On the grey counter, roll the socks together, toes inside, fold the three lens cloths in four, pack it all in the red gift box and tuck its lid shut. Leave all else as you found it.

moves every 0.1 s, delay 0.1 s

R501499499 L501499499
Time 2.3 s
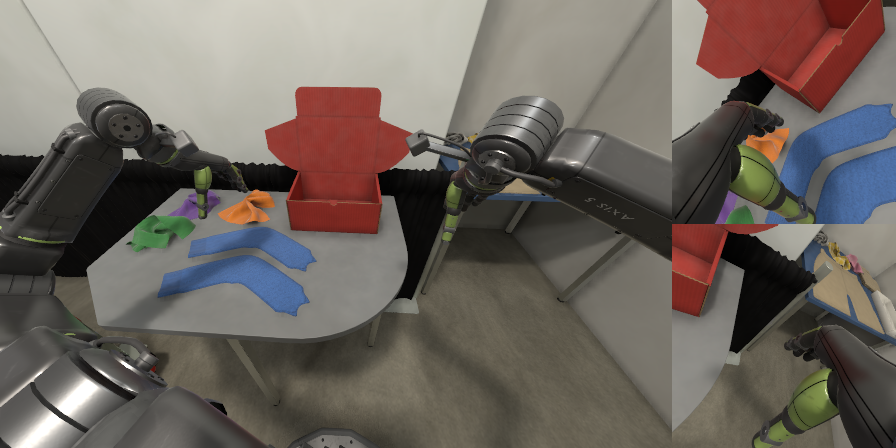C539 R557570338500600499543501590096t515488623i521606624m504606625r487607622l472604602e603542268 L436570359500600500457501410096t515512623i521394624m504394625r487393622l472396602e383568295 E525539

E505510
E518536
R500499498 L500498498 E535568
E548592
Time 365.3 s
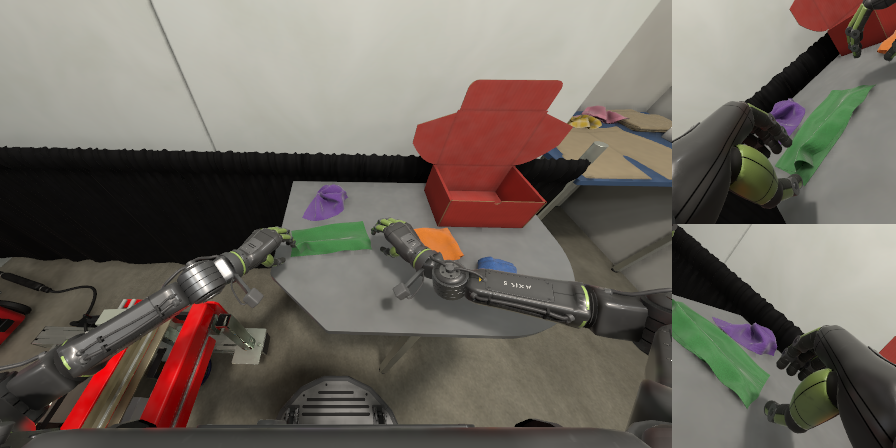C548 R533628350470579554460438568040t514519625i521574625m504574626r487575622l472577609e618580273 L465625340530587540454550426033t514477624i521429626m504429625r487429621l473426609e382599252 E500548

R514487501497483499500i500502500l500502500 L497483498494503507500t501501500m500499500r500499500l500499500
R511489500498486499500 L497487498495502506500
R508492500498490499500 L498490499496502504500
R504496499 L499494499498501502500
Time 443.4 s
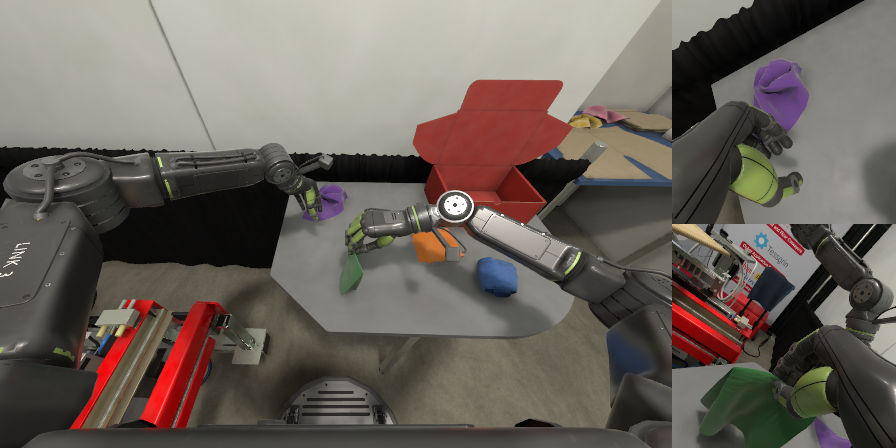C548 R512609328450587500413450501000t516543622i522558625m504557625r487553622l473555609e612581281 L486616367525594478493479403029t515475624i521431625m504431625r488430622l472429609e412550308 E500548

hold
hold
hold
hold
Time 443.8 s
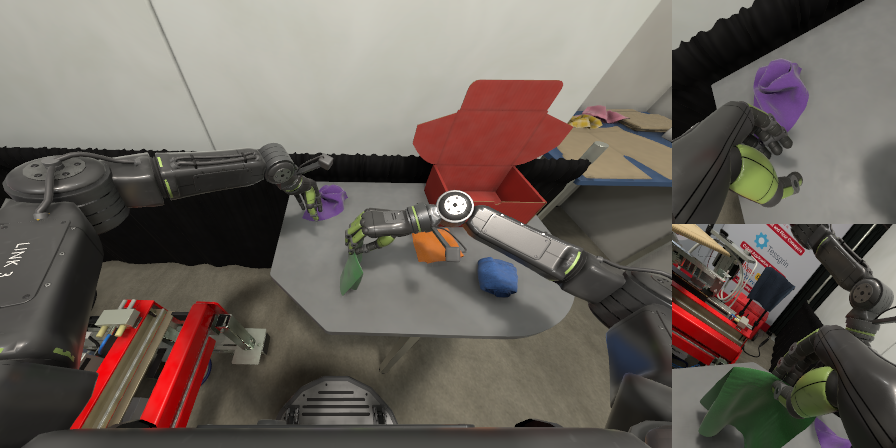C548 R512609328450587500413450501000t516543622i522558625m504557625r487553622l473555609e612581281 L486616367525594478493479403029t515475624i521431625m504431625r488430622l472429609e412550308 E500548

hold
hold
hold
hold
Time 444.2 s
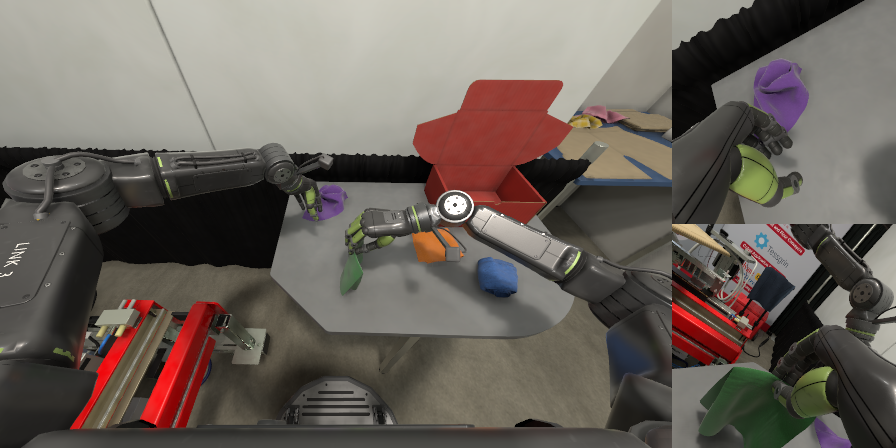C548 R512609328450587500413450501000t516543622i522558625m504557625r487553622l473555609e612581281 L486616367525594478493479403029t515475624i521431625m504431625r488430622l472429609e411550308 E500548

R501503499501500501500
R503508499501499503500
R505512499501499505500
R507514499501500506500
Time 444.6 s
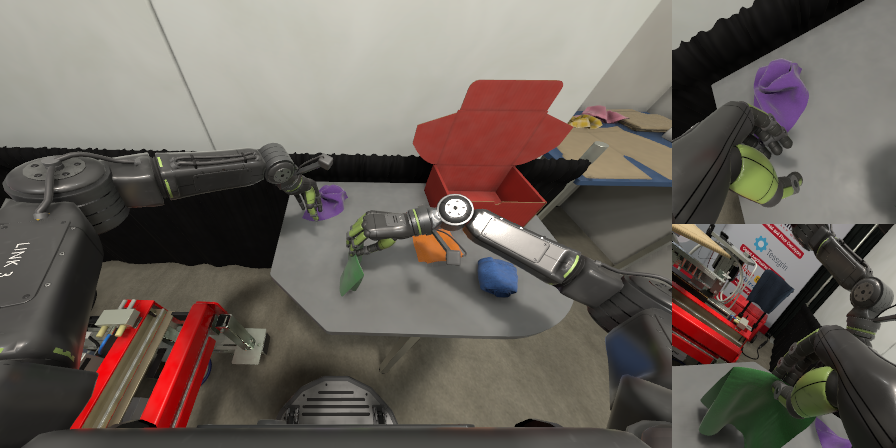C548 R513611328448585500415448500000t516543622i522558625m504557625r487553622l473555609e612583280 L486616367525594478493479403029t515475624i521431625m504431625r488430622l472429609e412550308 E500548

R510513499500500505500
R513510500500500503500
R515509499500500503500
R516509499
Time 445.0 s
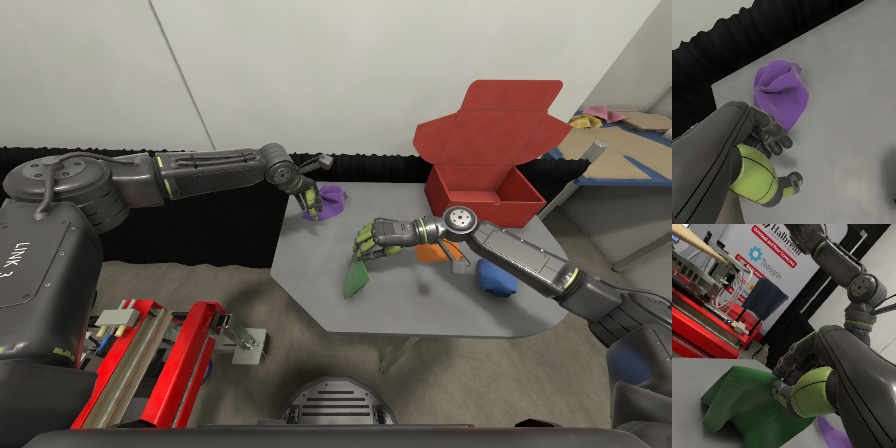C548 R518617328441581500419441500000t516543622i522558625m504557625r487553622l473555609e613588274 L486616367525594478493479403029t515475624i521431625m504431625r488430622l472429609e411550308 E500548

R516508499500500502500
R516508499500500502500
R515509499500500502500
R515510499500500502500
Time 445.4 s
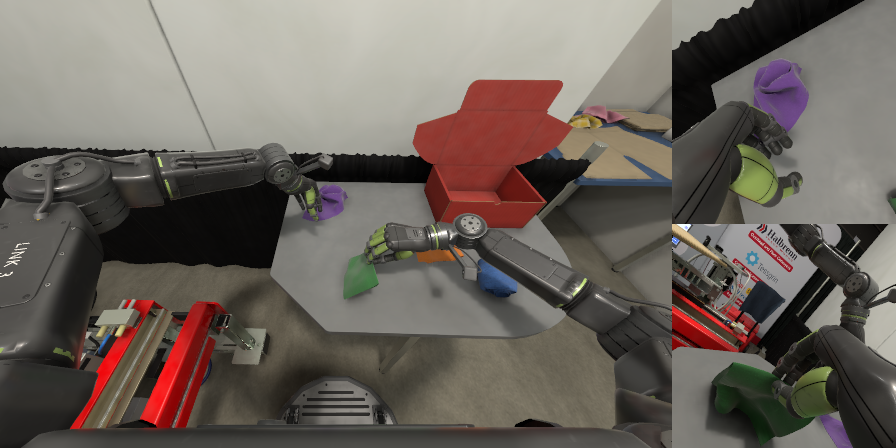C548 R525621328439579501421439500000t516543622i522558625m504557625r487553622l473555609e614590270 L486616367525594478493479403029t515475624i521431625m504431625r488430622l472429609e411550308 E500548

R514509499500500502500
R514509499500500502500e502501496
R514509500e502500497
R515509499500500501500e501501497
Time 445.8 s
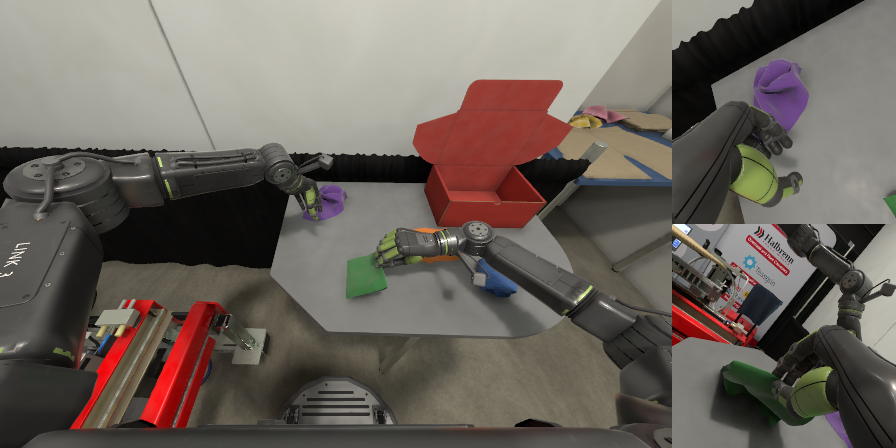C548 R531625328437577501423437500000t516543622i522558625m504557625r487553622l473555609e615591267 L486616367525594478493479403029t515475624i521431625m504431625r488430622l472429609e411550308 E500548

R514509499500500502500
R514510499500500502500
R514509499
R514510499500500501500
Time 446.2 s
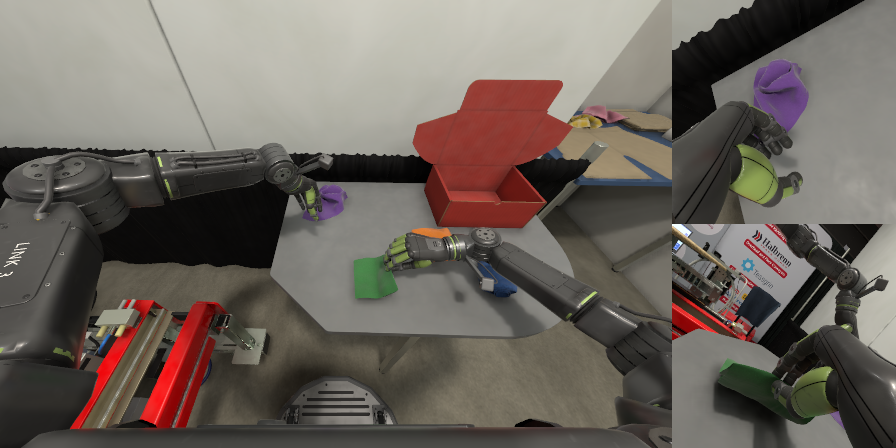C548 R537629328435576501424435500000t516543622i522558625m504557625r487553622l473555609e615592265 L486616367525594478493479403029t515475624i521431625m504431625r488430622l472429609e411550308 E500548

R514510499
R513509499500499501500
R514508499
R514508499500500500500
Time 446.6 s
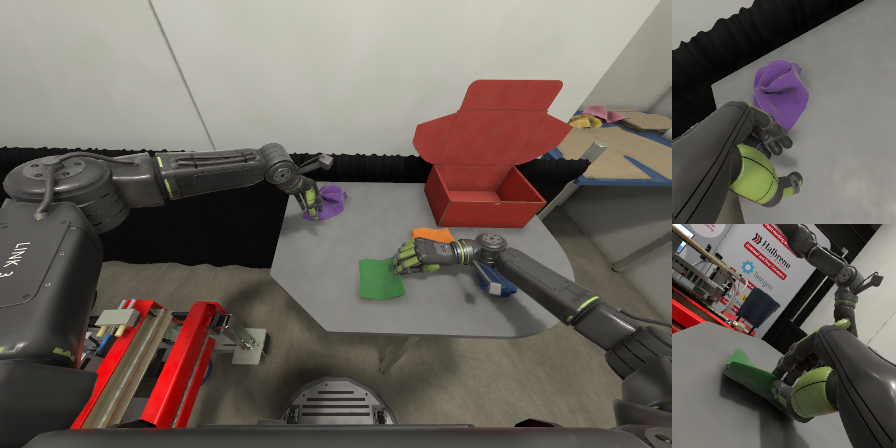C548 R544634328433575500425433499000t516543622i522558625m504557625r487553622l473555609e615593264 L486616367525594478493479403029t515475624i521431625m504431625r488430622l472429609e411550308 E500548

R515508499
R514507500
R511505500
R507503499
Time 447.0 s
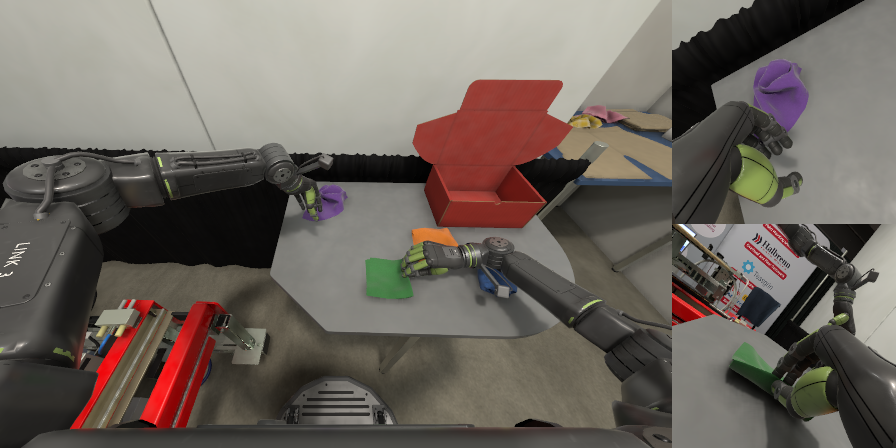C548 R550637328433575500425433499000t516543622i522558625m504557625r487553622l473555609e615594263 L486616367525594478493479403029t515475624i521431625m504431625r488430622l472429609e411550308 E500548

R504501499
hold
R499499499
hold
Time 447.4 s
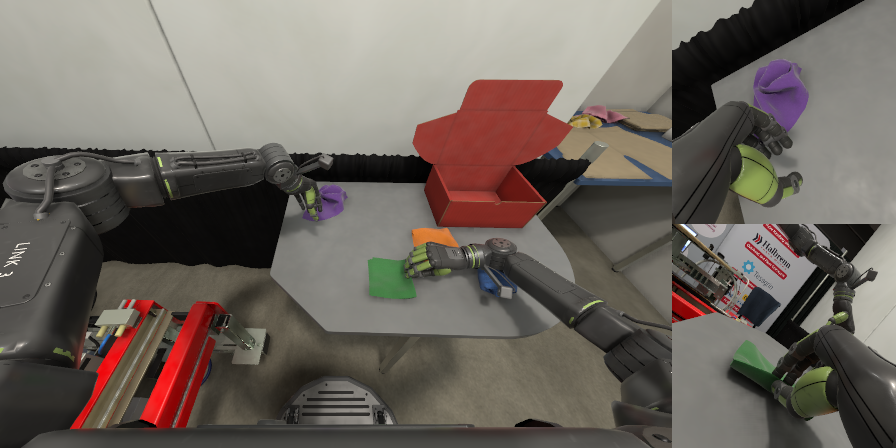C548 R552638328433575500425433499000t516543622i522558625m504557625r487553622l473555609e615594263 L486616367525594478493479403029t515475624i521431625m504431625r488430622l472429609e411550308 E500548

R499499499
hold
Rt501513495i499489496
R498498499t500505498i499493498m500497499r500502500l500502500
R497497499t499494502i499500500m500502500r500507500l500507500
R497497499t499490502i499503500m500504500r500508500l500506500
R498497499t499486502i500507500m500508500r500509500l499509500
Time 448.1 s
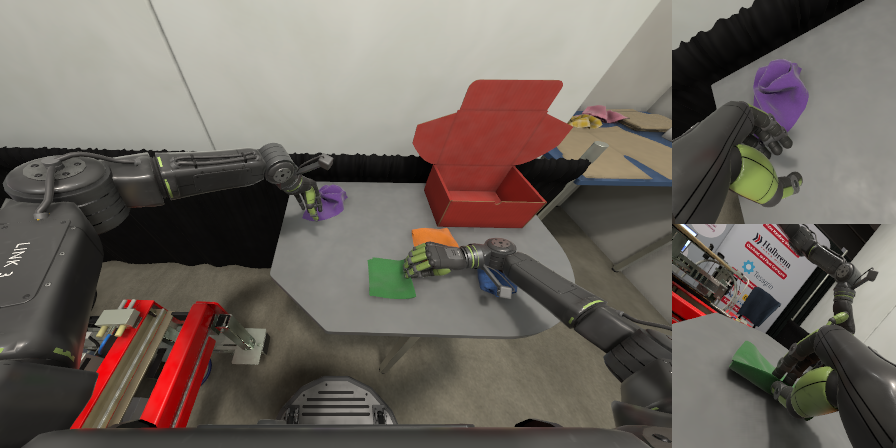C548 R551638328433575500425433499001t516542623i521558625m504557625r487555622l473557609e615594263 L486616367525594478493479403029t515475624i521431625m504431625r488430622l472429609e411550308 E500548

R498497499r500506500l500507500e501497503
R497497499t500492500i500507500m500507500r500507500l500508500
R497497499t500496500
hold
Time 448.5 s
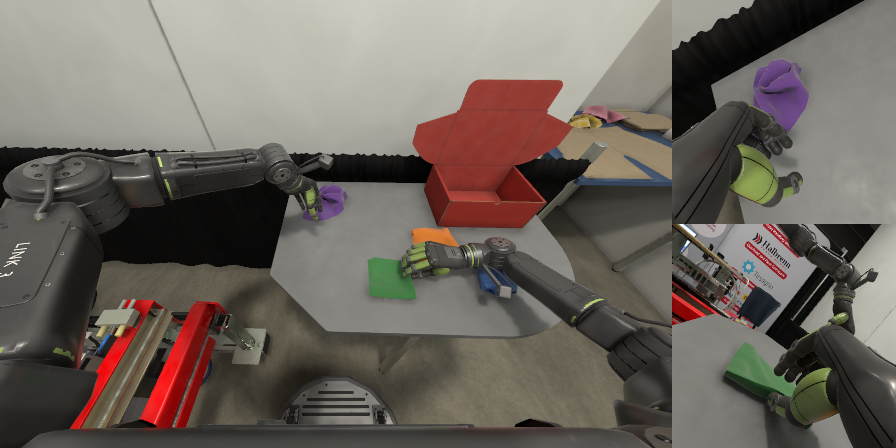C548 R551637328433575500425433499023t515528624i521565625m504566625r487566621l472568609e615593264 L486616367525594478493479403029t515475624i521431625m504431625r488430622l472429609e411550308 E500548

hold
hold
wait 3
R503498499500500499500
R509497499499500497500
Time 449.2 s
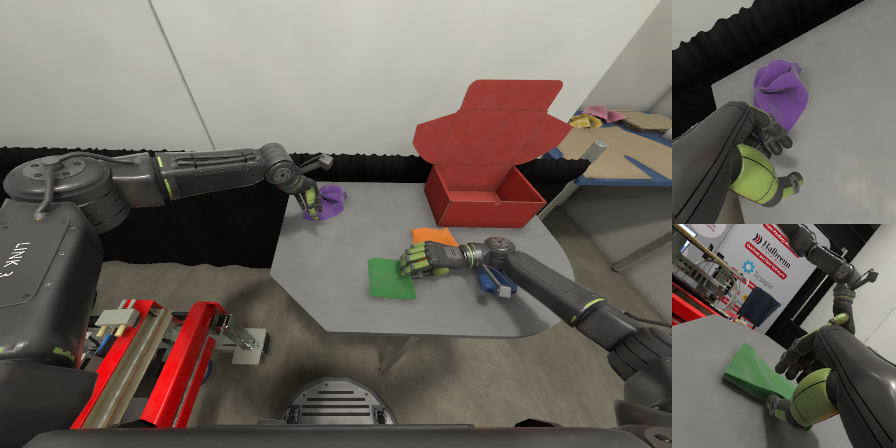C548 R551637328434575500425434499026t515526624i521567625m504568625r487568622l472570609e616592263 L486616367525594478493479403029t515475624i521431625m504431625r488430622l472429609e411550308 E500548

R515496500499500495500
R518496500500500493500r500501500l500501500
R514493499500501492500
R508491499500501491500t500499500i500501500m500501500
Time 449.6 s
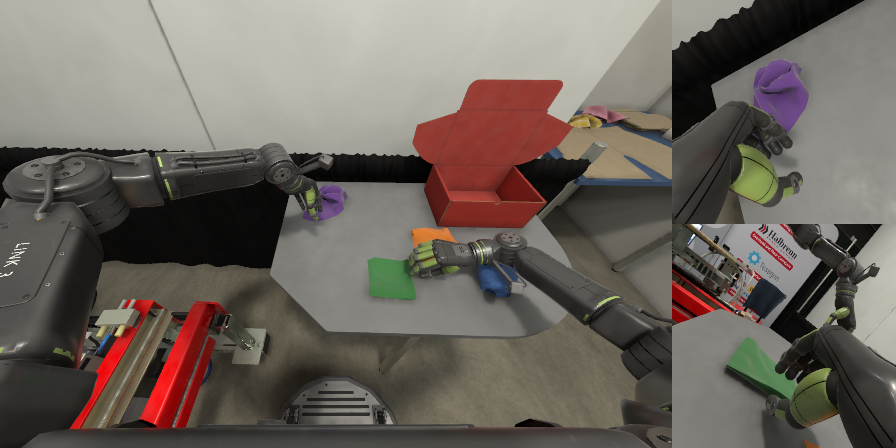C548 R558636328441581500419441501027t515526624i521567625m504568625r487568622l472570609e619588262 L486616367525594478493479403029t515475624i521431625m504431625r488430622l472429609e411550308 E500548

R502489500500502491500r500501500l500501500
R499487501500503492500t500498500i500502500m500502500r500502500l500502500
R498485501500505492500
R498485502499506492500t500498500i500502500l500502500
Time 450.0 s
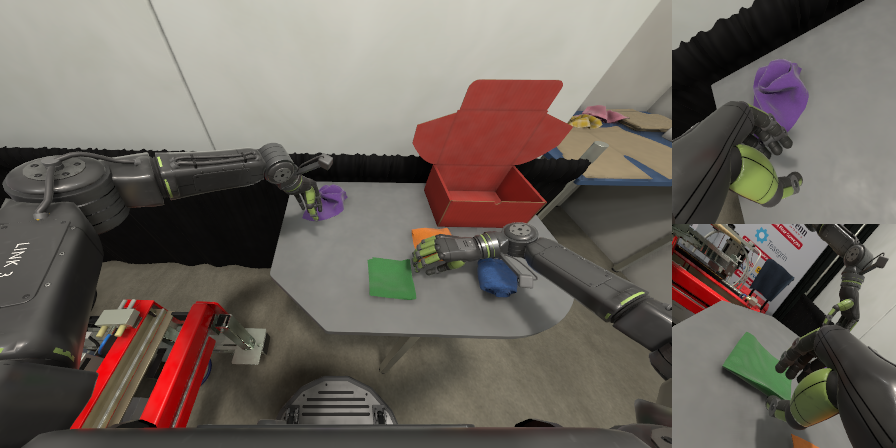C548 R559631328452588502413452505030t515525624i521569625m504569625r487570622l472572609e622583261 L486616367525594478493479403029t515475624i521431625m504431625r488430622l472429609e411550308 E500548

R498483503499508492500r500501500
R498481504499510492500t500498500i500502500m500502500r500501500l500501500
R498479504499511492500r500501500l500501500
R498478505499513493500t500498500r500502500l500502500
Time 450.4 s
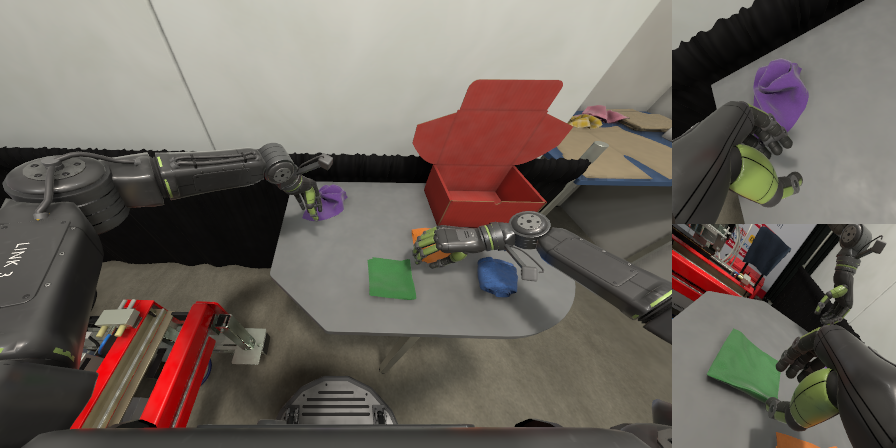C548 R559625330462592505409462516033t515523624i521571625m504570625r487571622l472573609e625578259 L486616367525594478493479403029t515475624i521431625m504431625r488430622l472429609e411550308 E500548

R498476505498514493500i500501500
R498476506498514493500m500501500
R497479505499512494500
R497485503500509496500
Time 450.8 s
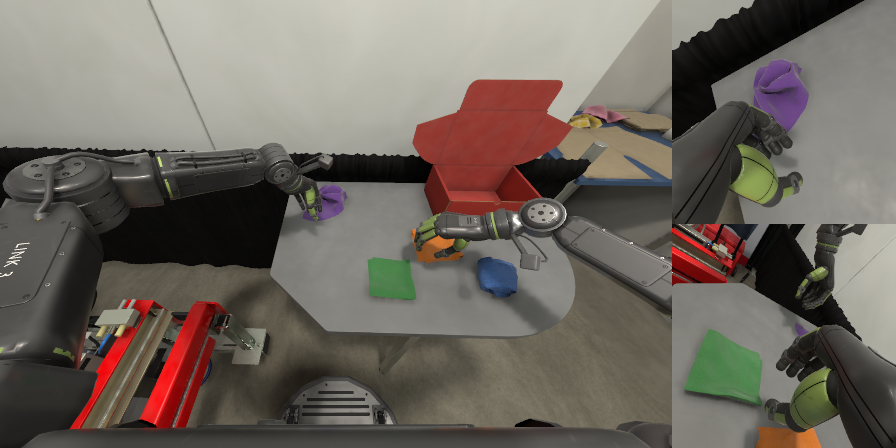C548 R559615333475596510411473537035t515522624i521572625m504572625r487573622l472575609e628569257 L486616367525594478493479403029t515475624i521431625m504431625r488430622l472429609e411550308 E500548

R499491501500505499500
R500496500500502500500
hold
hold
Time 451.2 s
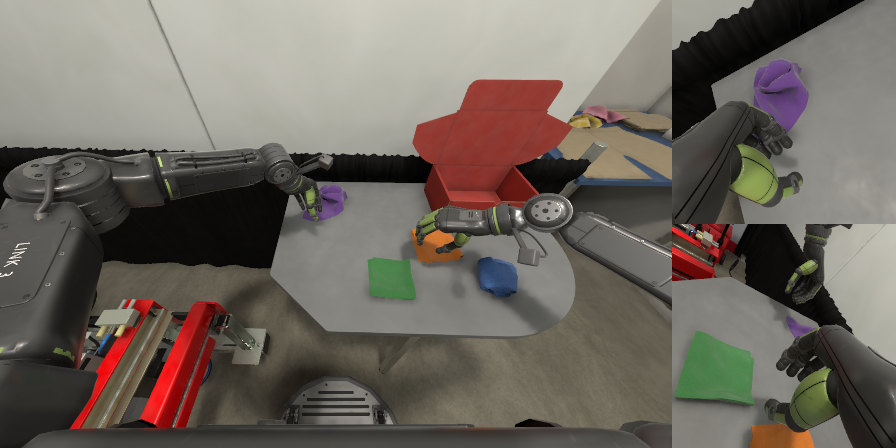C548 R559613334476596511413474541036t515522624i521572625m504572625r487573622l472575609e628568256 L486616367525594478493479403029t515475624i521431625m504431625r488430622l472429609e411550308 E500548

R498499499
hold
B504500500
B514500500
B528500500
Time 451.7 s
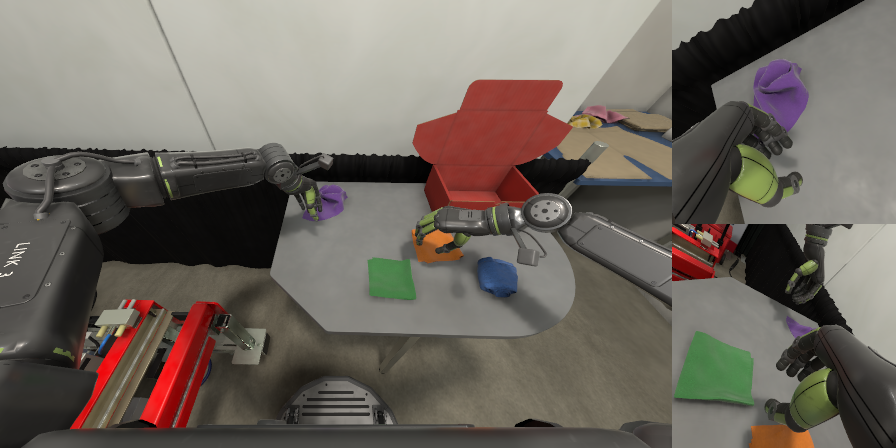C548 R559613334476596511413474541036t515522624i521572625m504572625r487573622l472575609e628568257 L486616368525594478493479403029t515475624i521431625m504431625r488430622l472429609e411550309 E500548

B537500499
B537500499
B528500500
B515500500
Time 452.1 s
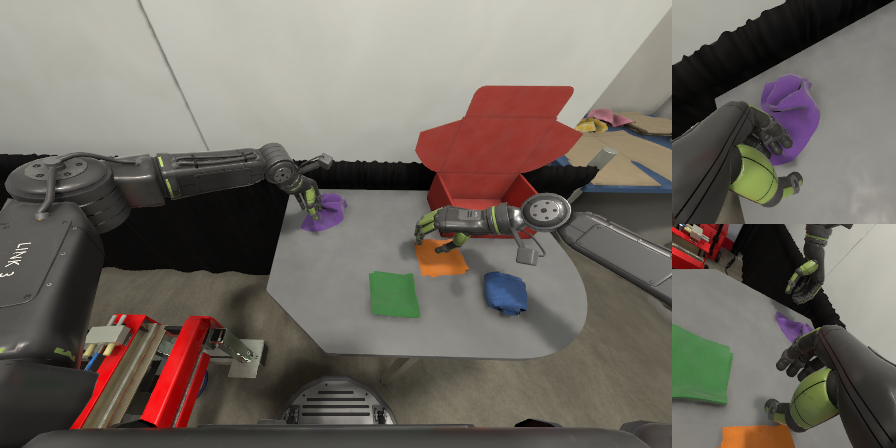C548 R559614334476597510413474541036t515522624i521572625m504572625r487573622l472575609e628568256 L486617367525594477493478403029t515475624i521431625m504431625r488430622l472429609e411550308 E500548

hold
hold
hold
hold
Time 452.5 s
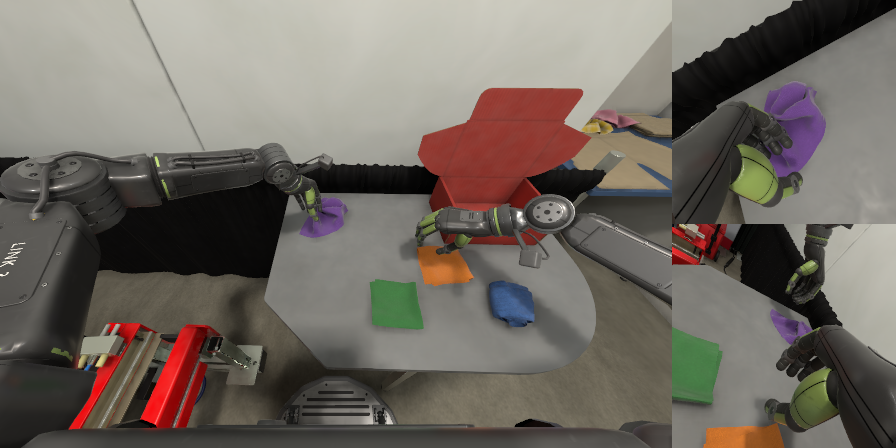C548 R559613333476596511413474541036t515522624i521572625m504572625r487573622l472575609e629568255 L486615366525594478493479402029t515475624i521431625m504431625r488430622l472429609e411549308 E500548

hold
L499501502500500500500
hold
hold
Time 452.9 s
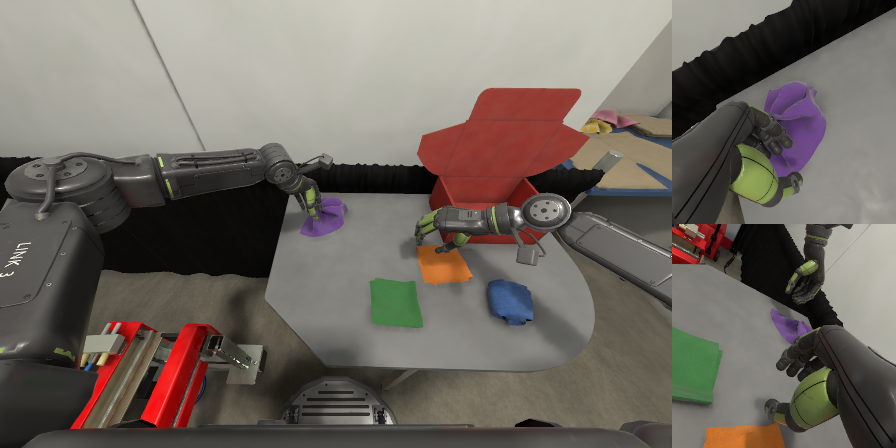C548 R559613334476596511413474541036t515522624i521572625m504572625r487573622l472575609e628568256 L486616367525594477493478403029t515475624i521431625m504431625r488430622l472429609e411550308 E500548

hold
L498499500501503502500
L496501501501506504500
L494502501502509506500
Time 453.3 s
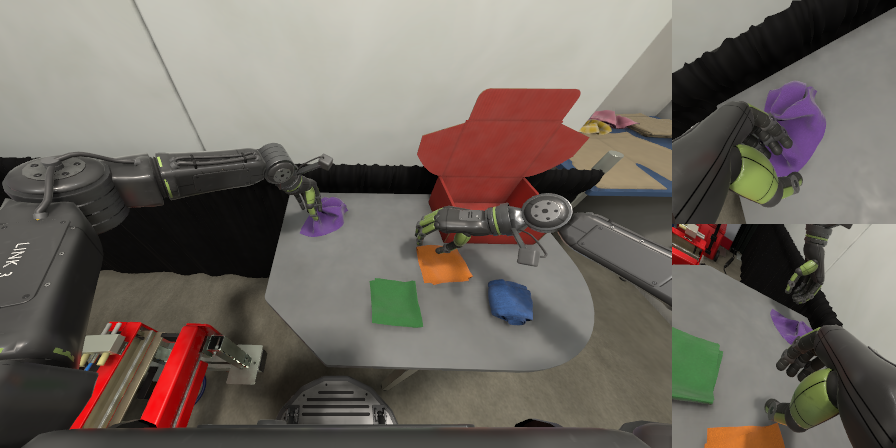C548 R559613334476596511413474541036t515522624i521572625m504572625r487573622l472575609e628568256 L486616368523595478492479403029t515475624i521431625m504431625r488430622l472429609e411550309 E500548

L493502500502512507500
L493502500503513507500
L493503501503513507500
L492504501503513506500
